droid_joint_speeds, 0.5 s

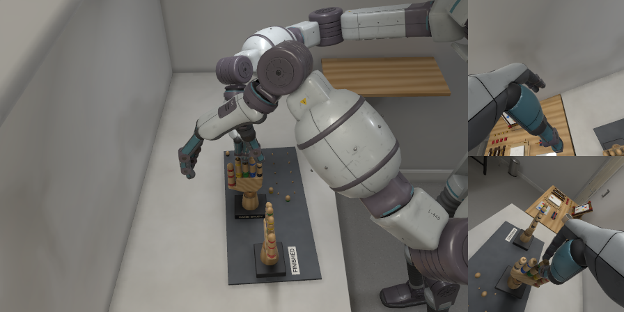R joints 77 41 -65 87 96 -69 -43, 727 -119 270, 1 0 -100, 16 99 0, 3, tips 22 42 153, 24 75 155, 8 56 78. L joints 87 33 -42 90 49 -101 35, 805 205 569, 0 0 -100, -100 0 0, 119, tips 22 14 152, 30 -130 154, 6 -130 154. Torso joints 554. Base. Camera 841 861 1215, -6 -72 -69, -99 14 -5

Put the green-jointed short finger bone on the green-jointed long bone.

[0.00, 0.00, -0.04, -0.01, 0.01, 0.03, -0.02, 1.00, 0.000, 0.000, 0.000, 0.000, 0.000, 0.000, 0.000, 0.000, 0.000, 0.00, 0.00, 0.00, 0.00, 0.00, 0.00, 0.00, 0.00, 0.000, 0.000, 0.000, 0.000, 0.000, 0.000, 0.000, 0.000, 0.000, 0.001, 0.000, 0.000, 0.000]
